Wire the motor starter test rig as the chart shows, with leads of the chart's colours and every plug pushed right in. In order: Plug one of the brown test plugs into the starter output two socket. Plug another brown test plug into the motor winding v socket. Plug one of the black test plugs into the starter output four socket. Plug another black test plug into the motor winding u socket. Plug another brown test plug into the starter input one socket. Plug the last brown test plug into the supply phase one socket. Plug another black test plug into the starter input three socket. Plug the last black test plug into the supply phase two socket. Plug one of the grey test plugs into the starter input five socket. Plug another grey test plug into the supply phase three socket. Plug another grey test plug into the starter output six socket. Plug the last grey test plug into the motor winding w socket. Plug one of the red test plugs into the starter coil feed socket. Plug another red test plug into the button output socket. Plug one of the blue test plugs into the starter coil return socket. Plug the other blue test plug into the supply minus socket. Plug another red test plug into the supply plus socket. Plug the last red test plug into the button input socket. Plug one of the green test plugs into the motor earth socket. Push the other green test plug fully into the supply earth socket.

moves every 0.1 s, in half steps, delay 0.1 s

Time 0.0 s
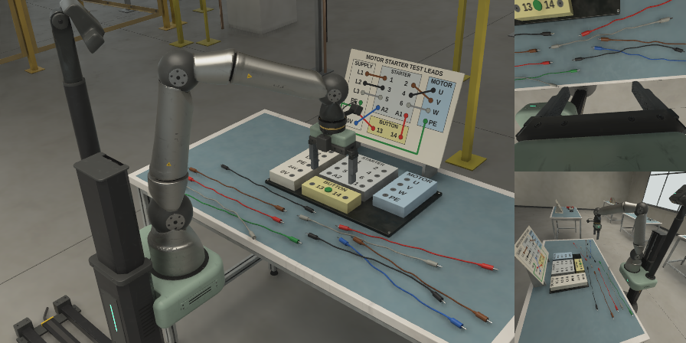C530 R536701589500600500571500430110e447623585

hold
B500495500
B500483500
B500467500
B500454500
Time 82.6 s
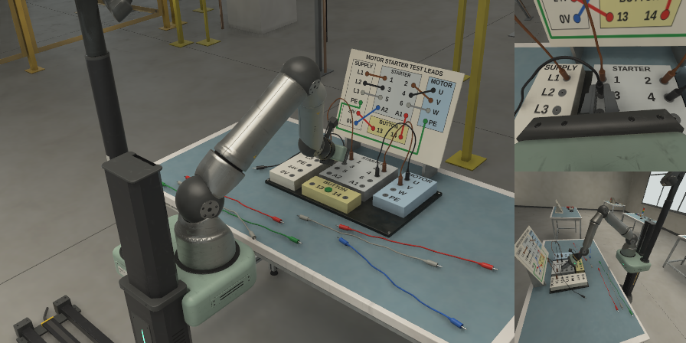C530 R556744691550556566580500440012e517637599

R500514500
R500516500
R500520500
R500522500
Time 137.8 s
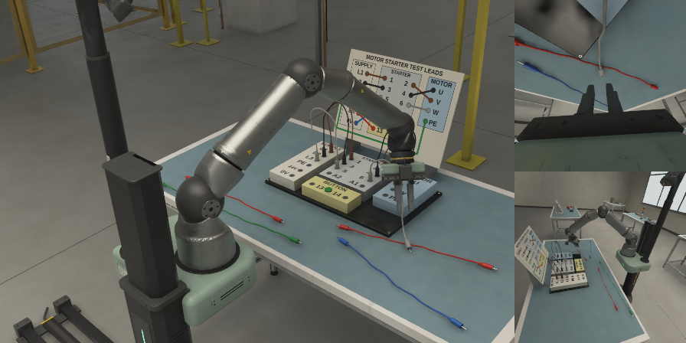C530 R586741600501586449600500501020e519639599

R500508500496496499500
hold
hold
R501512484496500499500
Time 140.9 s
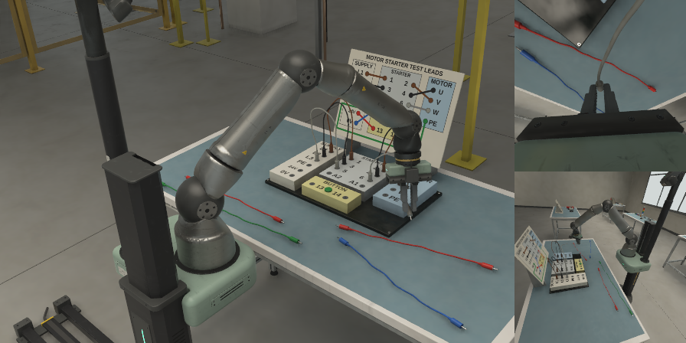C530 R587734594502596473600499504012e516627583

R502482568538500502500
R501490570538502502500
R499494569538502502500
R499496569536502502500
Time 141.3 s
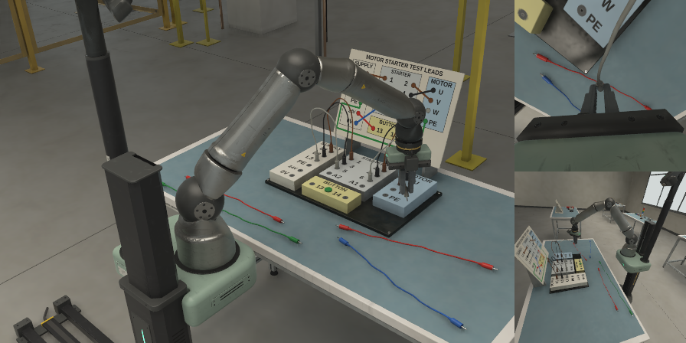C530 R588728608500600501600500503012e516624576

R499498569536502502500
R499502569539502500500
R500506567539502500500
R500512567539500500500
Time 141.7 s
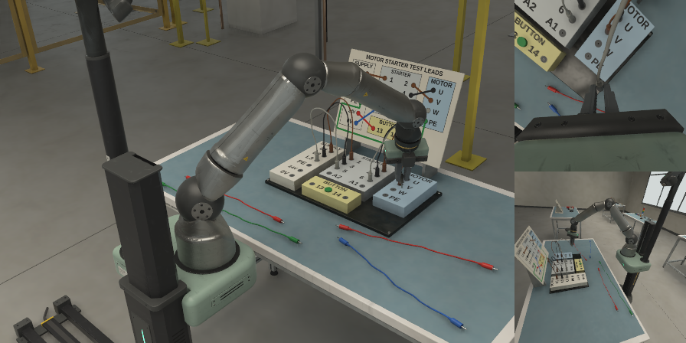C530 R588727624500596529600500502012e518626571

R500520567538500502500
R499528561536502502500
R499536553537502500500
R499540543535500499500
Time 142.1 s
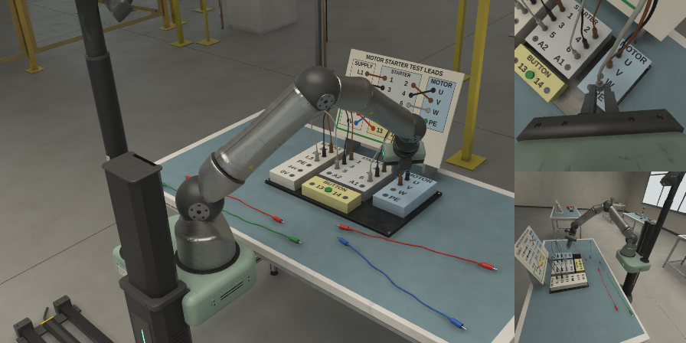C530 R588731638499584554600500501012e525632563

R500538527527502500500
R499536516516502501500
R498528508508500500500
R500518502
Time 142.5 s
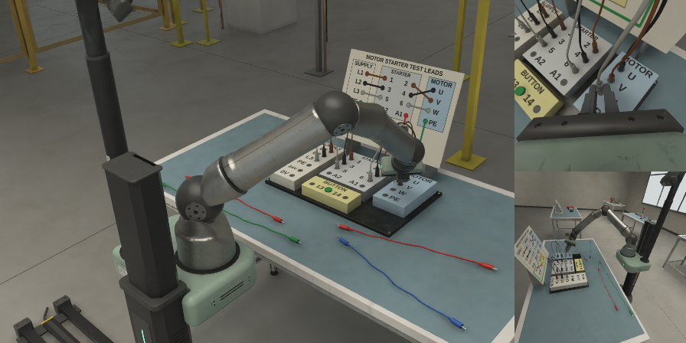C530 R587739645500572570600500500012e534643555

R498508500
hold
R500502500
hold
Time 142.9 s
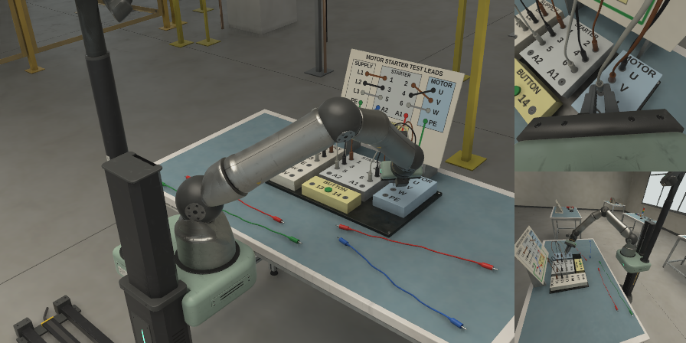C530 R588741645500571571600499500012e535646554

R500502500
R500506500500500502500
R500512500502500502500
R498512500
R500510500
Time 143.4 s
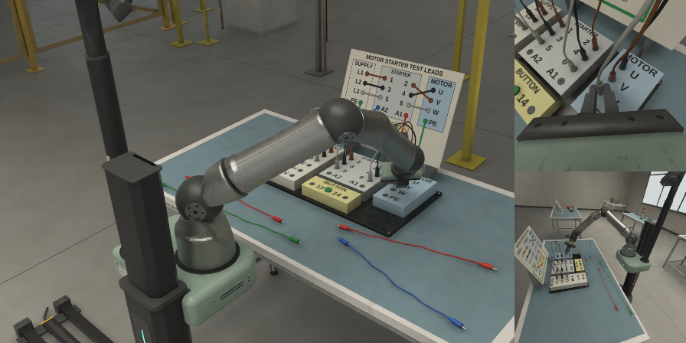C530 R587743645499571571600500500012e536647554

R500512500
R500514500
R500514500
R500518500
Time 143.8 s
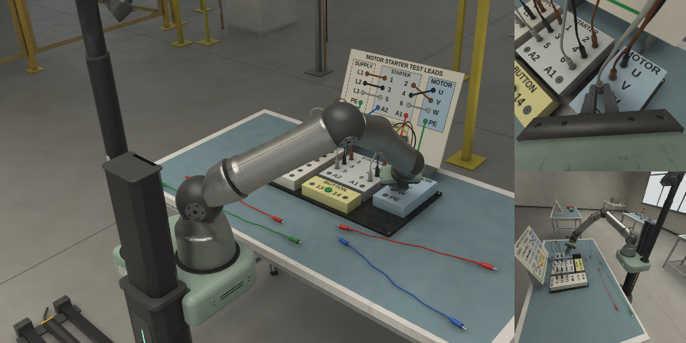C530 R587745645499570571600500500012e537649553

R500522500
R500522500
R500524500
R498522500
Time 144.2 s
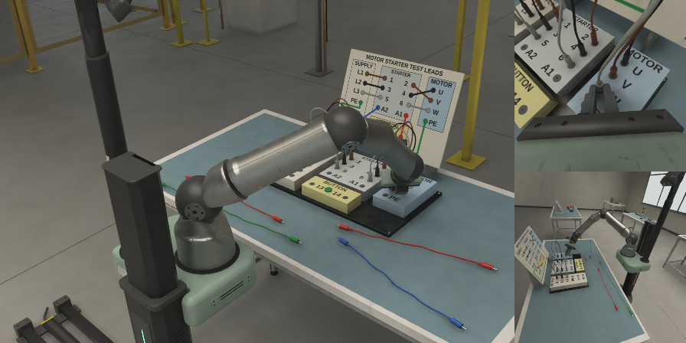C530 R587748645500570572600500500012e538651552

hold
hold
R500506500
R500500500
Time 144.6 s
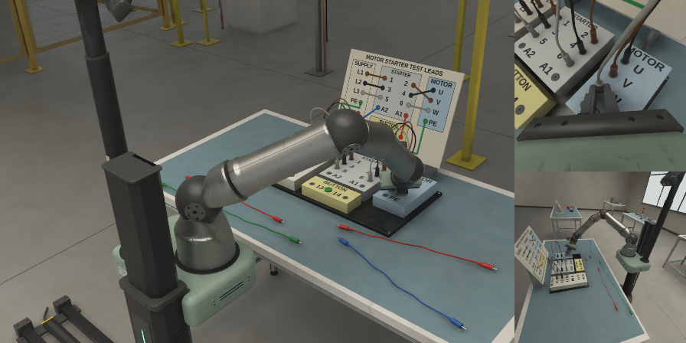C530 R587749645500570572600500500012e539652552

R500498500
hold
hold
R500498500500500500514
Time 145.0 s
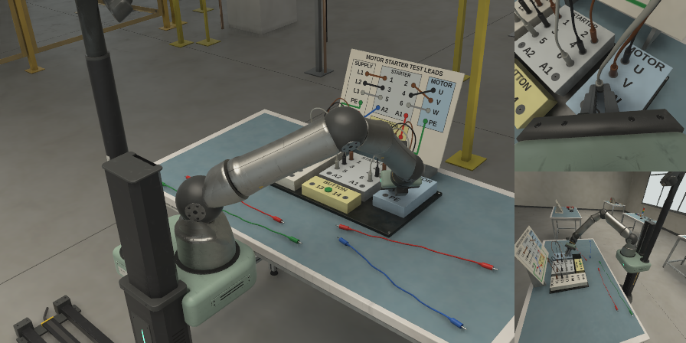C530 R587749645499571571600500500012e538651553

R500498500500500500508
hold
hold
hold
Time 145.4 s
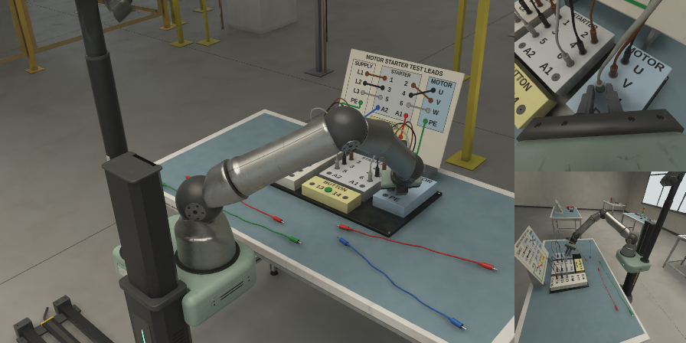C530 R587749645499571571600500500020e538651553

hold
R499496496
R500490490
R500482482
R501478478496504501500
R500474473489514502500
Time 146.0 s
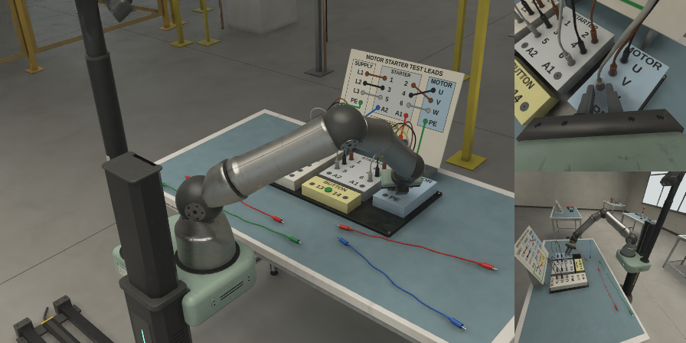C530 R587747643499571571600500500020e537649551

R500472473484524501500
R500470473481530502500
R500470473479532504500
R500472473478532506500
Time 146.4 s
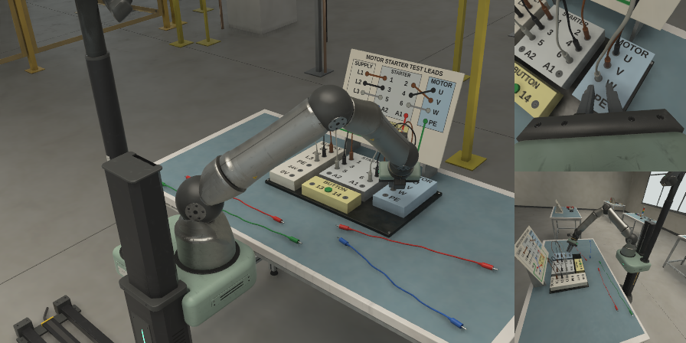C530 R587740637509578562599501484020e529637556

R500470473480532506500
R500470473480532506500
R498472473480532508500
R498472473479532510500
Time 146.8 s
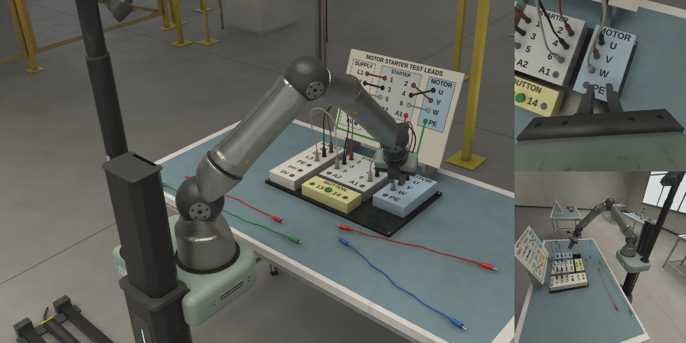C530 R587734631519587546592501460020e517624568

R498472471481532510500
R496472471481532512500
R492476470481532514500
R488482469483532515500
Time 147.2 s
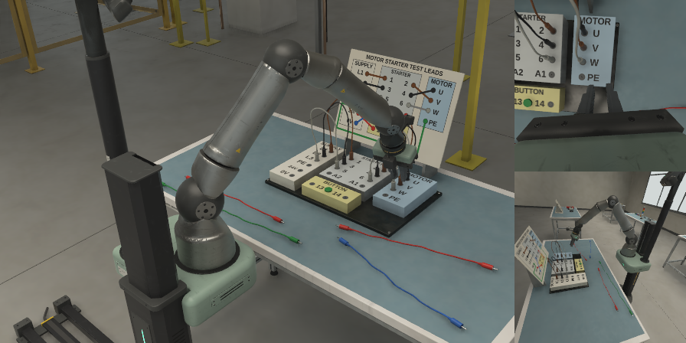C530 R587728625521593529579501439020e507619579

R484486468484532515500
R480492469484532515500
R476496470486532515500
R471498473488532518500
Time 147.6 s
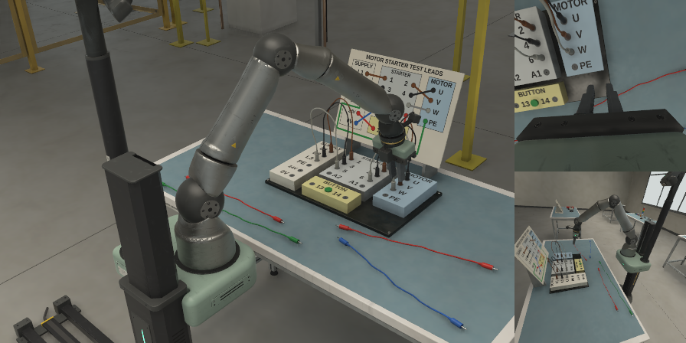C530 R583724618515598513562500421020e502618586

R468498477488532518500
R465500484490532518500
R462502488491532521500
R461506490491532521500
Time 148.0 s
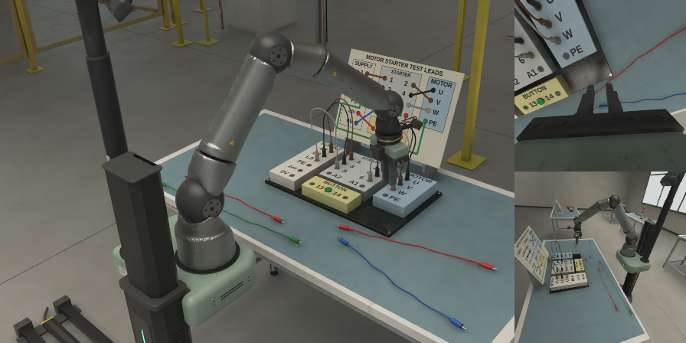C530 R576724613504600502541500409020e500618589

R463510492493532521500
R462512494495532522500
R464514494496532520500
R464518496498532520500
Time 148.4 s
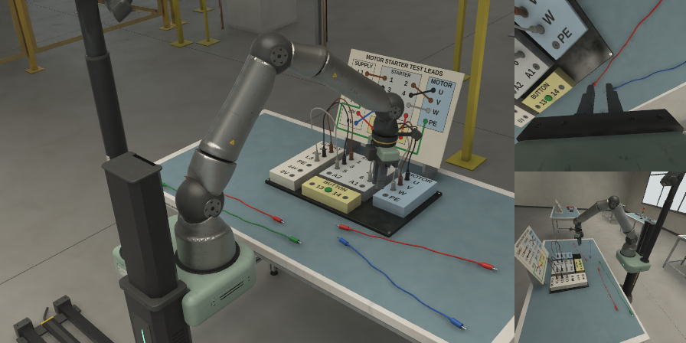C530 R568726611488599498517500401020e501619592

R466520497499532522500
R470524496501532523500
R474528498502532521500
R476532497502532521500
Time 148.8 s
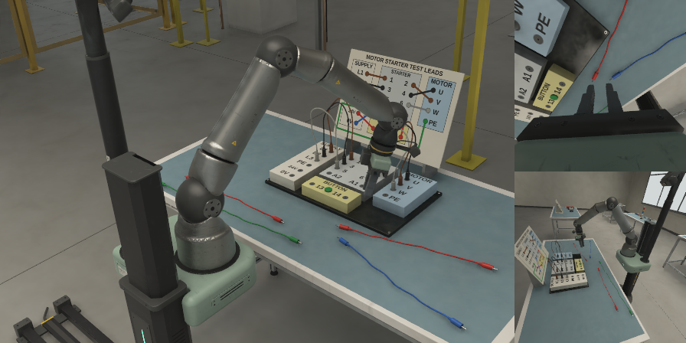C530 R561730610472596502492500400020e504622592

R480534498504532519500
R486536499506534520500
R490536498508534520500e533528497
R494532499508532518500
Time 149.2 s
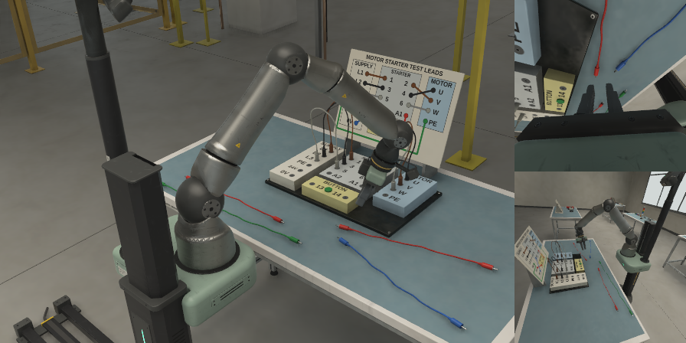C530 R556737610460591513468499405020e511626592

R498524500509528516500
R500516500508520512500
R500510500505514507500
R498504500
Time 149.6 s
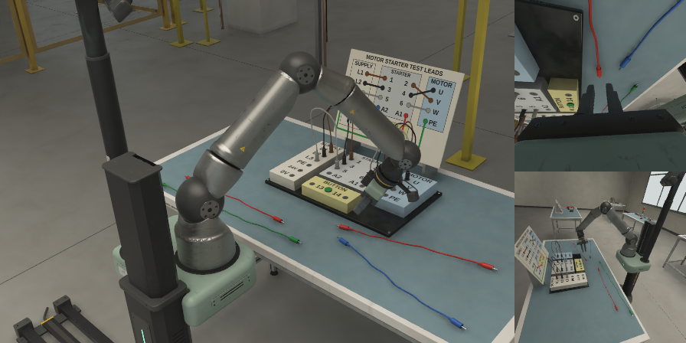C530 R555743610453584527449500414020e517631590

hold
R502500500500500500500
hold
R498502502502500502506
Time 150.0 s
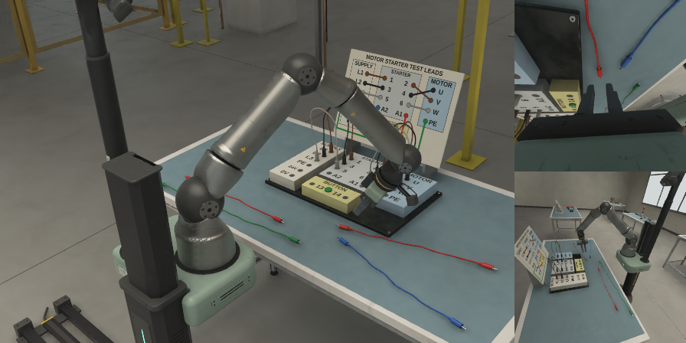C530 R555744610453583529446500416020e518632590

R490508506503500505500
R481518512505500507500
R471532518509498514500
R467542521512498519500
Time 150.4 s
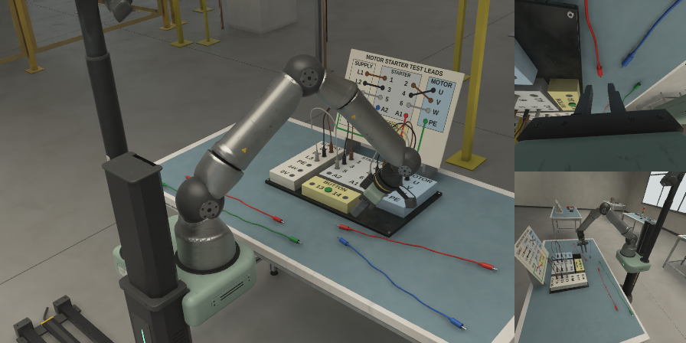C530 R553745611451581531446500416026e519633590

R473548521511500517500
R478548516510500512500
R486542509507500508500
R493534505
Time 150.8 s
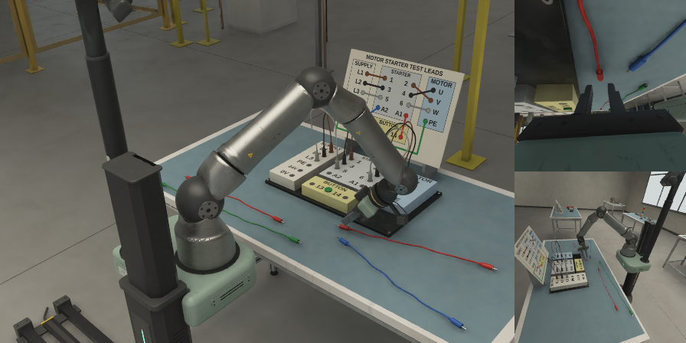C530 R547755615441572537447500415026e526642590

R497522503
R500514500500500500500
hold
hold
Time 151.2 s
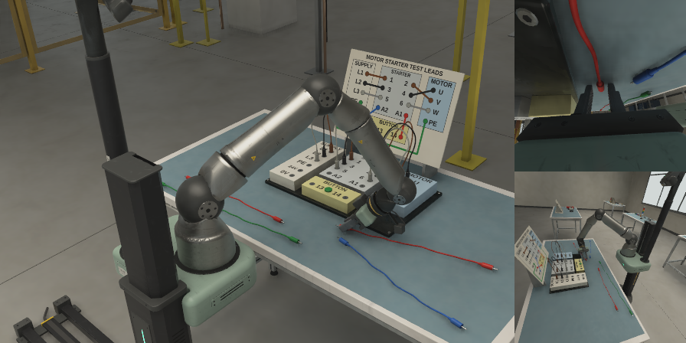C530 R546761616440570538447500415026e529646591

hold
R500500500500500500474
hold
hold
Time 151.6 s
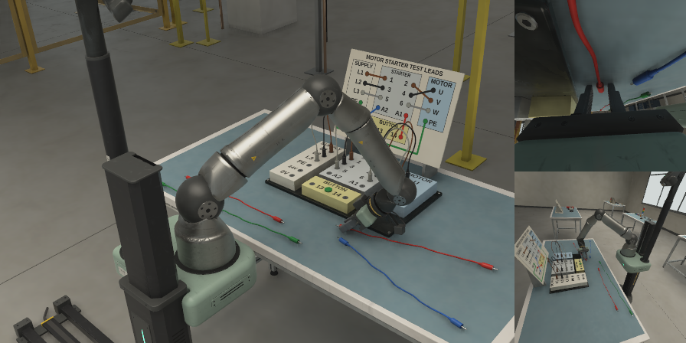C530 R546761616440570538447500415014e529646591

hold
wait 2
R500494500
R500484502498498498500
R500470502494492490500
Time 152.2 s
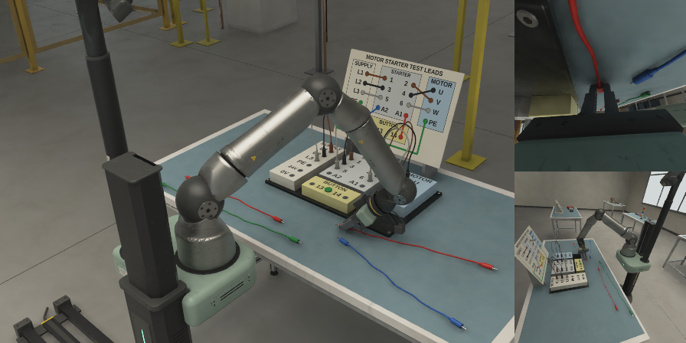C530 R546760616440571537447500415012e529646591

R501458504491486484500
R501452506488480479500
R503450507487478475500
R502448509487478473500
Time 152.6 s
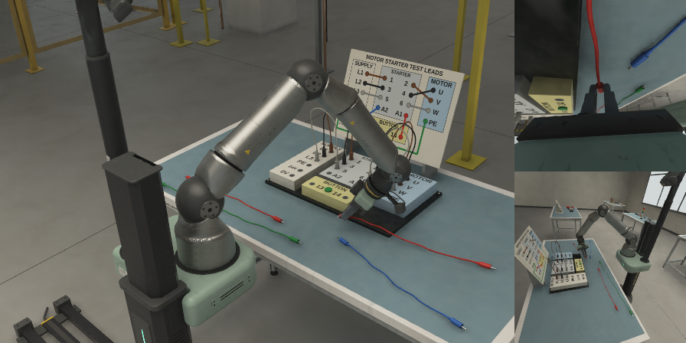C530 R546751617446580525457500410012e521637593

R500448510489478473500
R499448512490478471500
R501450515490478471500
R502450519492478472500
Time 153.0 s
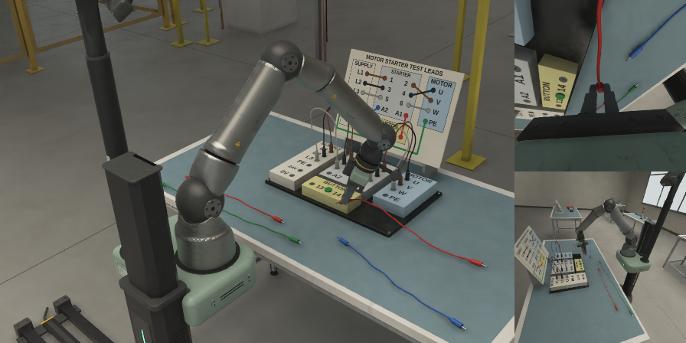C530 R547739619462592511473500404012e507625596

R501454523494478472500
R501460531496478471500
R504468538496476471500
R509480543498478471500
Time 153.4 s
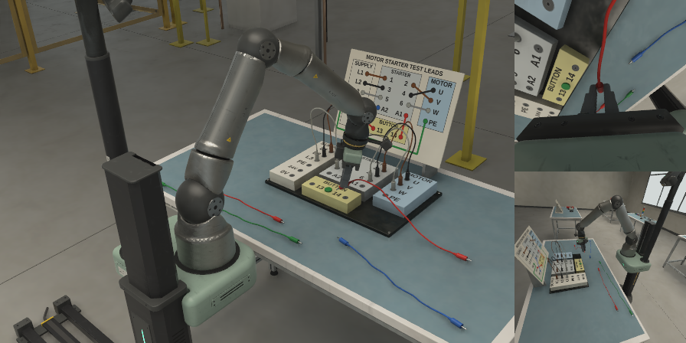C530 R547730625482598502490500401012e493617596

R511486545498478471500
R513490544500478471500
R517494543502478470500
R520498541504478470500
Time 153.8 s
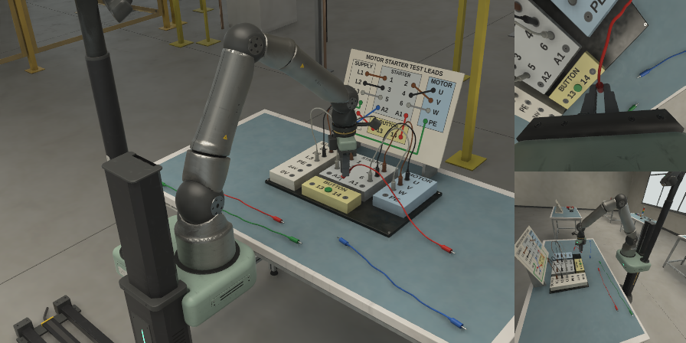C530 R550727635504600500507500400012e485614598

R520500539504478470500
R521504535506476471500
R524506532506476471500
R526510530508478471500
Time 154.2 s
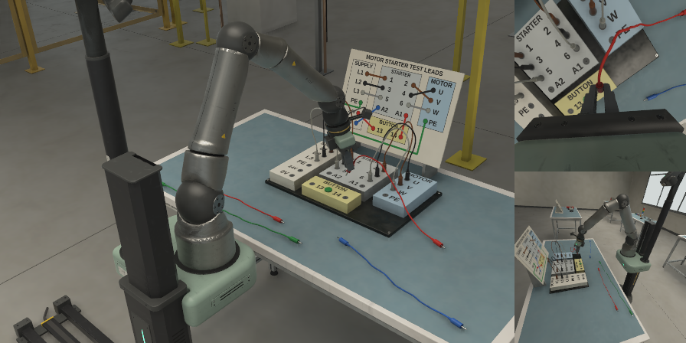C530 R554728643525596507525500403012e481614600

R526512530510478473500
R525514526510478473500
R524518524512478472500
R522522521514478474500
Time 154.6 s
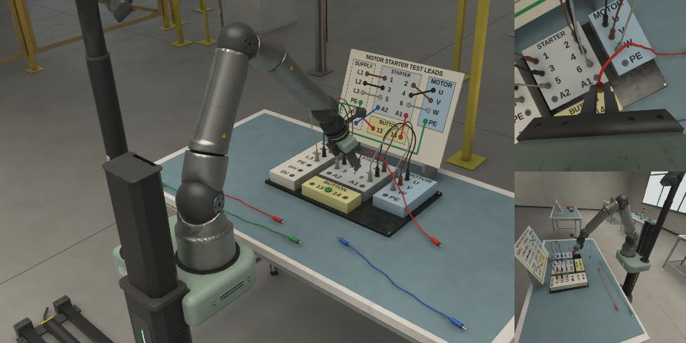C530 R560730649543588519541500409012e481615603

R522526519514476474500
R519528514514478474500
R512530511515480479500
R505526505512484484500
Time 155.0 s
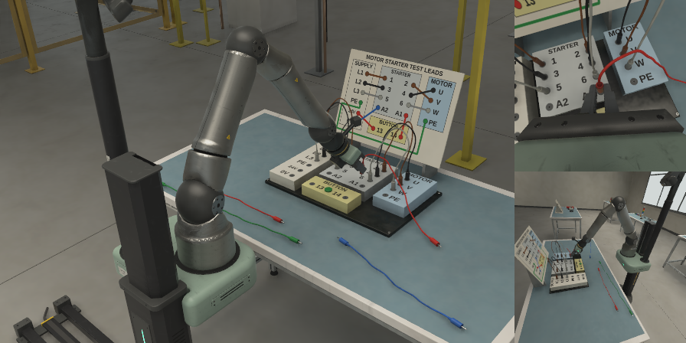C530 R564736653554576536556500417012e486618604

R503522503508490490500
R500516502
R500510500
R500504498
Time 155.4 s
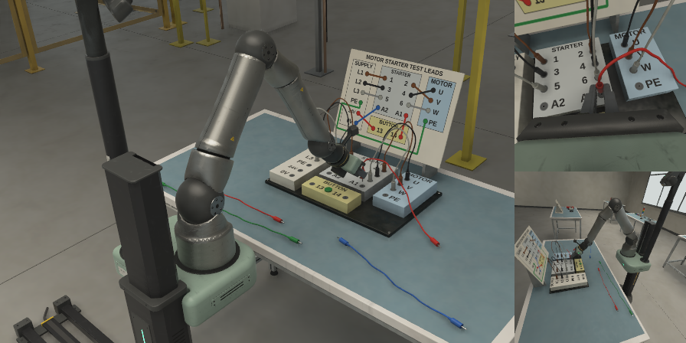C530 R565741654556571543561500421012e492621606

R500502500500498500500
hold
R500500500500500500500
hold
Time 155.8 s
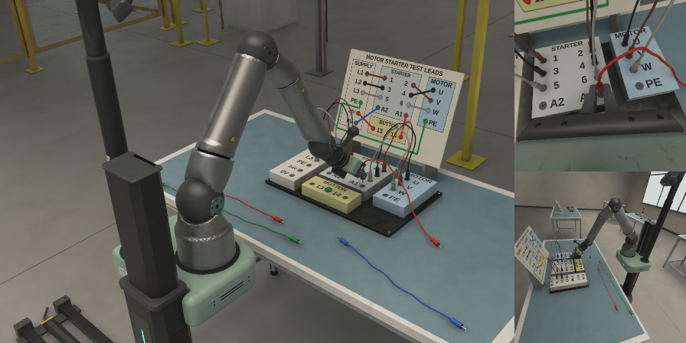C530 R565741654556571544561500421012e492622605

hold
R500506498
R498510498500500498500
R498512498
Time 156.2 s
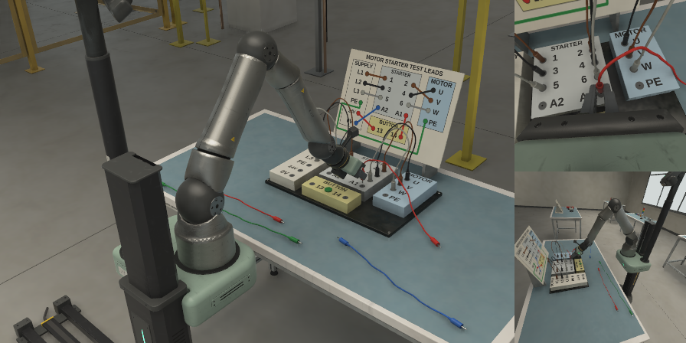C530 R565742654556571543561500421012e492622606

R498512498
R500512500
R500514500
R500514500
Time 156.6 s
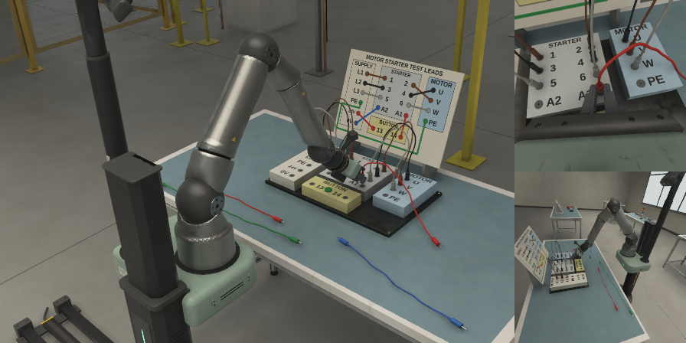C530 R565744654556570544561500421012e493623608

R500516500
R500522500
R500522500
R500524500
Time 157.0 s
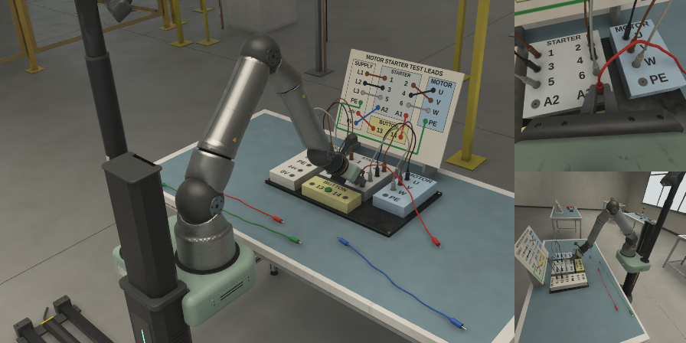C530 R565747654557569544561500421012e494625609

R500522500
hold
hold
R500512498
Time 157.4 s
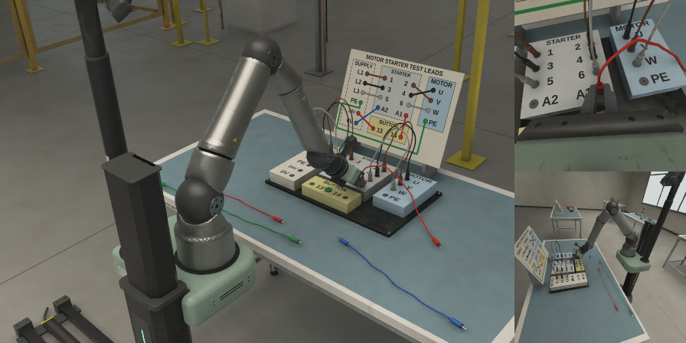C530 R565748654558568545561500421012e495626610

R498506498
R498504498
hold
hold
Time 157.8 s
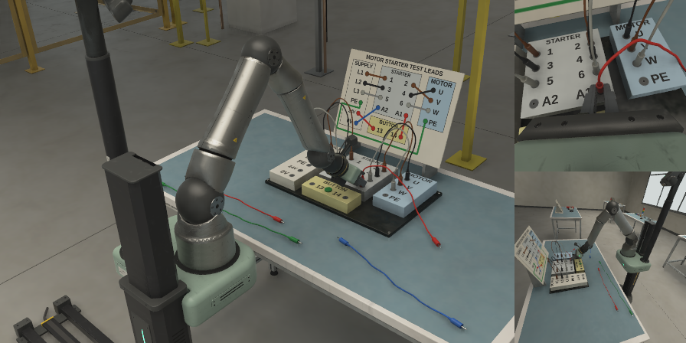C530 R565748654557570544561500421012e495626610

R500504498500500502514
R500504498500500502508
hold
hold
hold
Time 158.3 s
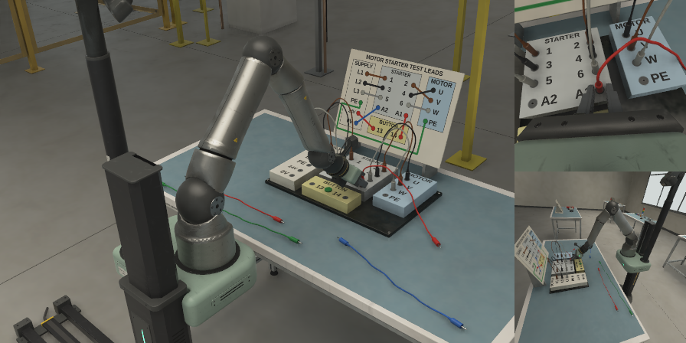C530 R565748653556570544561500421020e495626609

hold
R493494496
R488484491
R477470483498500502500
R470460477495498503500
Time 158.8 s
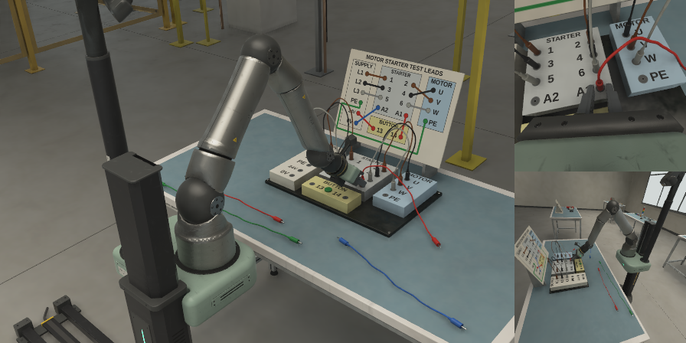C530 R563747652556570544561500421020e494624608

R465456472489496512500
R466454470483494523500
R468452468480492526500
R471450463476490526500
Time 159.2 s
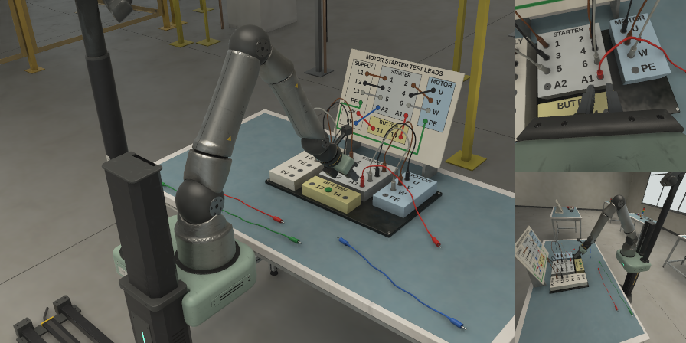C530 R556737647548578540563500423020e488615597

R481454457474488527500e515474403
R493460449476486527500e520486418
R508474446476484526500e527498442
R521488443476482526500e536510465
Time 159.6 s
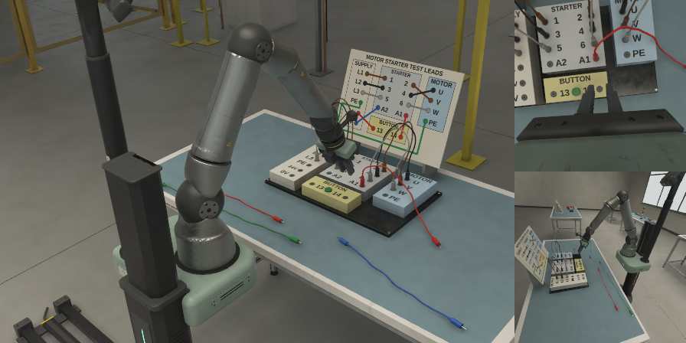C530 R552727637529592527570499428020e490608577

R537500444474482525500e547520482
R544506448475482523500e555528493
R549508455475480519500e559532503
R554508458474480517500
